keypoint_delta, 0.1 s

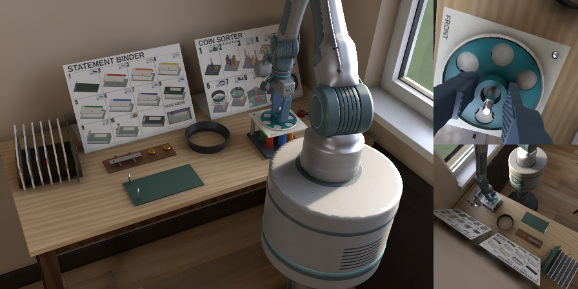R 233 958 1494, 0 100 0, -39 0 92, 35. Base. Camera 1076, 2 59 81, 100 -3 0

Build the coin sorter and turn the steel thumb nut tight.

R500500500504500489494500511 B500500500
